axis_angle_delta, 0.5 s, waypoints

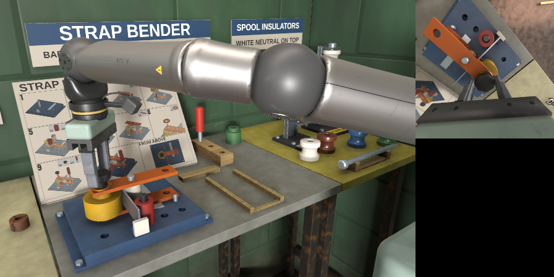R 523 511 122, 0 0 -100, -76 64 0, 44. Camera -101 646 404, 80 -50 -33, -54 -84 -2

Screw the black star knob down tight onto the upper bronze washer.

position: 0.0 0.0 0.0; rotation: 0.03 -0.07 -1.00 1.9; gripper: 5.3
